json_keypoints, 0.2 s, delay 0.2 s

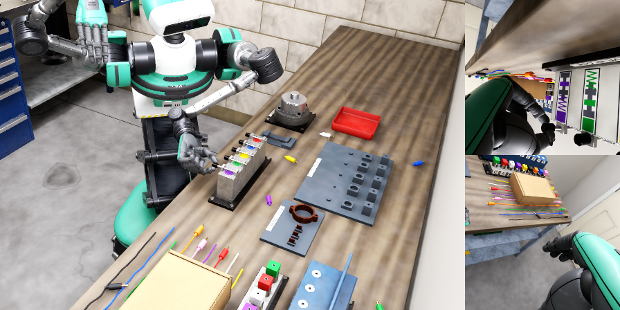R 429 -253 1239, 0 0 -100, 100 0 0, 96, tips 15 -12 123, 21 106 124, 4 106 125, -13 107 122, -28 104 102. L 642 14 977, 82 49 30, -53 46 71, 1, tips 15 -35 124, 16 -58 125, 6 -45 63, -10 -43 56, -22 -42 50. Base. Camera 1647 -268 1744, -78 26 -57, 27 96 7
{"right": {"points": [429.5, -252.9, 1359.2, 371.4, -252.9, 1239.2, 487.4, -252.9, 1239.1], "thumb": [15.0, -12.1, 123.1], "index": [21.1, 105.7, 124.2], "middle": [4.0, 106.3, 125.3], "ring": [-12.5, 106.7, 121.6], "little": [-28.1, 104.4, 102.2]}, "left": {"points": [543.7, -45.1, 941.6, 636.6, 18.6, 984.4, 647.7, 8.8, 969.5], "thumb": [15.0, -35.4, 124.0], "index": [15.8, -58.1, 125.3], "middle": [6.5, -44.8, 62.5], "ring": [-10.4, -43.3, 55.5], "little": [-22.1, -41.7, 50.5]}, "base": [0.0, 0.0, 0.000]}

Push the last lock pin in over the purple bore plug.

{"right": {"points": [429.4, -253.1, 1359.2, 371.4, -253.1, 1239.2, 487.4, -253.1, 1239.1], "thumb": [14.9, -12.0, 123.1]}, "left": {"points": [552.6, -35.1, 941.2, 645.7, 28.3, 983.8, 656.5, 18.8, 969.4], "thumb": [16.0, -45.1, 120.8], "index": [17.7, -48.0, 121.7], "middle": [6.4, -44.9, 62.5], "ring": [-10.1, -42.7, 55.7], "little": [-21.5, -41.2, 50.7]}, "base": [0.1, 0.0, 0.000]}
